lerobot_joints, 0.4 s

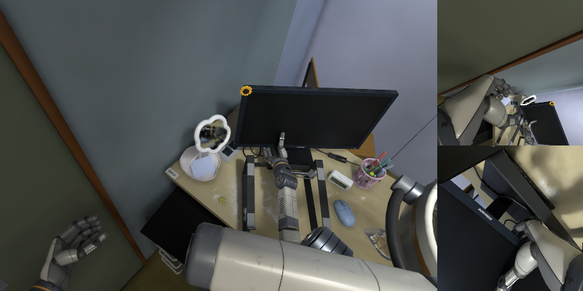R joints 4 7 48 81 29 -18 148, 419 -582 139, 74 -58 34, 23 -26 -94, 91, tips 15 -36 106, 24 68 123, 4 72 117, -15 69 117, -33 74 110. L joints 62 79 -71 113 151 -25 35, 443 121 378, -5 -100 -1, -92 4 39, 47, tips 15 -16 124, 21 -77 125, 4 -78 125, -12 -78 122, -27 -81 110. Torso joints 610. Camera 117 101 1038, 39 -43 -81, -68 -73 6
{"right_j1.pos": 3.7, "right_j2.pos": 7.3, "right_j3.pos": 48.3, "right_j4.pos": 80.8, "right_j5.pos": 28.7, "right_j6.pos": -17.6, "right_j7.pos": 148.4, "right_grip.pos": 95, "right_thumb_x.pos": 15.0, "right_thumb_y.pos": -36.2, "right_thumb_z.pos": 106.3, "right_index_x.pos": 24.3, "right_index_y.pos": 68.3, "right_index_z.pos": 123.2, "right_middle_x.pos": 4.4, "right_middle_y.pos": 72.2, "right_middle_z.pos": 117.4, "right_ring_x.pos": -14.5, "right_ring_y.pos": 68.7, "right_ring_z.pos": 117.0, "right_little_x.pos": -33.4, "right_little_y.pos": 73.7, "right_little_z.pos": 110.5, "left_j1.pos": 62.2, "left_j2.pos": 79.3, "left_j3.pos": -70.9, "left_j4.pos": 113.4, "left_j5.pos": 151.4, "left_j6.pos": -25.4, "left_j7.pos": 34.8, "left_grip.pos": 49, "left_thumb_x.pos": 15.3, "left_thumb_y.pos": -15.9, "left_thumb_z.pos": 124.1, "left_index_x.pos": 21.3, "left_index_y.pos": -77.4, "left_index_z.pos": 124.8, "left_middle_x.pos": 3.9, "left_middle_y.pos": -77.6, "left_middle_z.pos": 124.9, "left_ring_x.pos": -12.0, "left_ring_y.pos": -78.2, "left_ring_z.pos": 121.7, "left_little_x.pos": -27.3, "left_little_y.pos": -80.7, "left_little_z.pos": 109.6, "t1.pos": 610.3}

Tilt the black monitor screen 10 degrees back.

{"right_j1.pos": 3.6, "right_j2.pos": 7.9, "right_j3.pos": 47.7, "right_j4.pos": 79.7, "right_j5.pos": 29.5, "right_j6.pos": -16.3, "right_j7.pos": 148.1, "right_grip.pos": 74, "right_thumb_x.pos": 14.9, "right_thumb_y.pos": -36.1, "right_thumb_z.pos": 106.3, "right_index_x.pos": 21.0, "right_index_y.pos": 45.2, "right_index_z.pos": 114.0, "right_middle_x.pos": 5.3, "right_middle_y.pos": 52.0, "right_middle_z.pos": 106.7, "right_ring_x.pos": -11.2, "right_ring_y.pos": 47.8, "right_ring_z.pos": 106.1, "right_little_x.pos": -25.2, "right_little_y.pos": 53.4, "right_little_z.pos": 106.2, "left_j1.pos": 62.1, "left_j2.pos": 79.4, "left_j3.pos": -70.8, "left_j4.pos": 113.4, "left_j5.pos": 151.6, "left_j6.pos": -25.4, "left_j7.pos": 34.7, "left_grip.pos": 48, "left_thumb_x.pos": 15.4, "left_thumb_y.pos": -15.3, "left_thumb_z.pos": 124.1, "left_index_x.pos": 21.3, "left_index_y.pos": -77.1, "left_index_z.pos": 124.8, "left_middle_x.pos": 4.0, "left_middle_y.pos": -77.7, "left_middle_z.pos": 124.9, "left_ring_x.pos": -12.0, "left_ring_y.pos": -78.2, "left_ring_z.pos": 121.7, "left_little_x.pos": -27.4, "left_little_y.pos": -80.8, "left_little_z.pos": 109.5, "t1.pos": 610.3}
